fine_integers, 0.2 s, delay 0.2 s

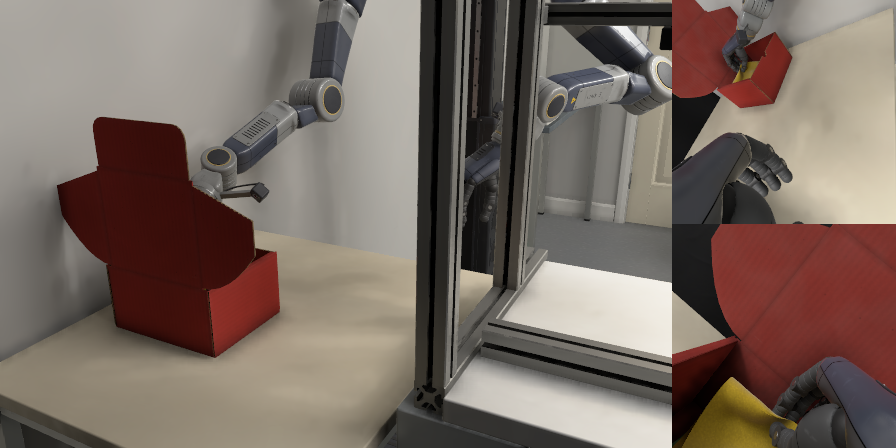R 723 -187 94, 44 9 -89, 87 18 45, 0, tips 16 42 122, 21 57 125, 4 57 124, -12 53 122, -28 55 109. L 345 173 143, 0 0 -100, -67 74 0, 39, tips 14 -20 124, 21 -74 125, 4 -74 125, -13 -74 122, -28 -77 109. Base. Camera 1452 559 549, -81 -49 -34, -51 86 -3
72256,-18723,9363,17697,21645,5149,42,1593,4158,12224,2050,5724,12462,400,5676,12428,-1213,5333,12189,-2774,5530,10898,34484,17256,14281,11279,-29296,-48,3910,1444,-1979,12430,2142,-7379,12544,379,-7401,12541,-1276,-7432,12199,-2755,-7693,10936,0,0,0

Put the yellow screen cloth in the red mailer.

72411,-18716,9224,17685,21600,5174,0,1612,4702,12035,2101,5278,12344,417,5555,12411,-1214,5402,12187,-2761,5613,10900,34472,17283,14273,11277,-29295,-45,3923,1457,-1954,12432,2137,-7333,12541,383,-7355,12535,-1271,-7391,12197,-2781,-7675,10934,-18,4,0
